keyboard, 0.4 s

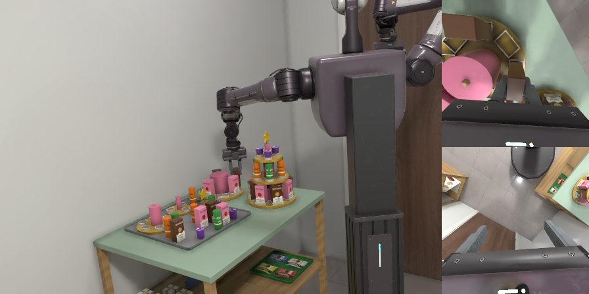R 679 208 1919, 0 100 0, -100 0 -1, 110. L 7 637 2080, 0 100 0, 99 0 14, 29. Base. Camera 730, -2 23 97, 99 10 0

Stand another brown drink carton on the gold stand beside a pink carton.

L> d1 f3 s1 x5
